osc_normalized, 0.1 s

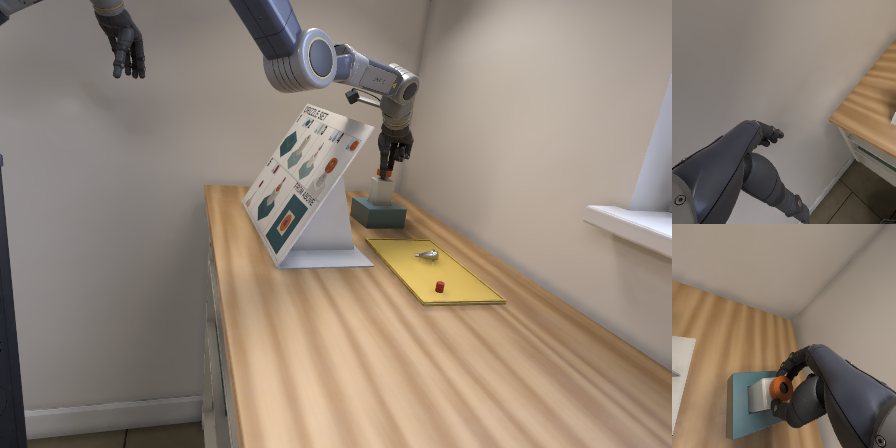R 674 -338 972, 0 0 -100, 98 19 0, 30, tips 14 25 124, 24 69 125, 6 70 125, -10 40 64, -21 39 57. L 386 199 1131, 0 0 -100, -91 -42 0, 96, tips 15 12 123, 21 -106 124, 4 -106 125, -13 -107 122, -28 -104 102. Base. Camera -421 -699 1184, 88 38 -30, 43 -90 12

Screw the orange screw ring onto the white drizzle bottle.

[-0.001, -0.002, -0.002, 0.004, 0.002, -0.259, 0.70, 0.002, 0.007, -0.002, -0.001, -0.006, -0.001, 0.000, -0.008, -0.001, 0.000, 0.000, -0.006, 0.000, 0.000, 0.000, 0.000, 0.000, 0.000, 0.000, 0.000, 0.000, -1.00, 0.000, 0.000, 0.000, 0.000, 0.000, 0.000, 0.000, 0.000, 0.000, 0.000, 0.000, 0.000, 0.000, 0.000, 0.000, 0.000, 0.000, 0.000]
